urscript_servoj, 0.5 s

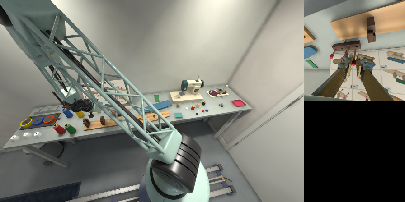R joints -8 47 123 93 -35 -26, 725 -102 131, 20 -56 -81, 90 43 -8, 13. Torso joints 218. Base. Camera 30 145 850, 44 -56 -70, -79 -61 0
servoj([-0.1357, 0.8162, 2.1412, 1.6235, -0.6156, -0.4491])
rq_move(236)
set_torso([0.218])
set_base([0.000, 0.000, 0.0000])

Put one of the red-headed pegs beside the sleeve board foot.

servoj([-0.2487, 0.8277, 2.2408, 1.5081, -0.7199, -0.9988])
rq_move(255)
